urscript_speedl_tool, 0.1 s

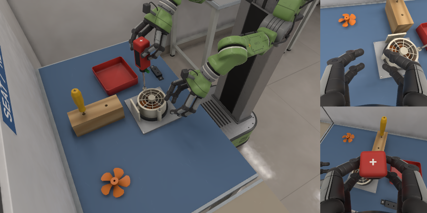R -60 498 623, -52 71 -49, -69 0 73, 35, tips 19 -26 146, 18 25 146, -18 25 146, -18 -26 146. L 51 613 484, -64 74 -21, -31 0 95, 42, tips 18 29 147, 18 -29 147, -18 -29 147, -18 29 147. Base. Camera 747, 0 79 62, 100 -1 0

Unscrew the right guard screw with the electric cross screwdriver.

speedl(in_tool([0.000, 0.000, 0.000, 0.00, 0.00, 0.00]), a=5) # right
rq_move(214) # right
set_thumb([0.000, 0.000, 0.000]) # right
set_index([0.000, 0.000, 0.000]) # right
set_middle([0.000, 0.000, 0.000]) # right
set_ring([0.000, 0.000, 0.000]) # right
speedl(in_tool([0.000, 0.000, 0.000, 0.00, 0.00, 0.00]), a=5) # left
rq_move(169) # left
set_thumb([0.000, 0.000, 0.000]) # left
set_index([0.000, 0.000, 0.000]) # left
set_middle([0.000, 0.000, 0.000]) # left
set_ring([0.000, 0.000, 0.000]) # left
set_base([0.000, 0.000, 0.00])
